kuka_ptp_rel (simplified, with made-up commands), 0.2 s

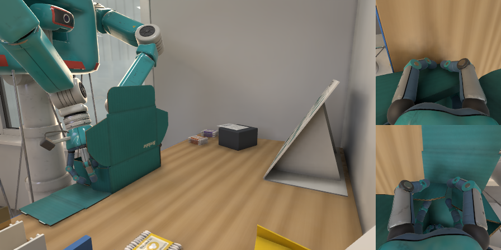R joints 72 26 -118 106 37 -61 -5, 344 -134 824, 31 -5 -95, -55 80 -22, 48, tips 0 -31 123, 31 0 123, 0 30 123, -30 0 123. L joints 73 6 -121 82 43 -62 -24, 400 61 797, 45 12 -89, 71 55 44, 15, tips 0 15 120, 14 0 120, 0 -14 118, -13 0 119. Torso joints 591. Base. Camera 747 -558 1057, -33 92 -20, 94 33 -2

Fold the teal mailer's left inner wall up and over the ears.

R: PTP_REL {A1 0.73, A2 1.55, A3 0.98, A4 -0.47, A5 4.27, A6 5.20, A7 -3.96}
R: GRIP(58.0)
R: SET_thumb({thumb_x 0.0, thumb_y -2.5, thumb_z 0.2})
R: SET_index({index_x 3.1, index_y 0.0, index_z 0.1})
R: SET_middle({middle_x 0.0, middle_y 3.2, middle_z -0.1})
R: SET_ring({ring_x -2.9, ring_y 0.0, ring_z 0.3})
L: GRIP(0.0)
L: SET_thumb({thumb_x 0.0, thumb_y -0.1, thumb_z -0.9})
L: SET_index({index_x -0.1, index_y 1.0, index_z -0.1})
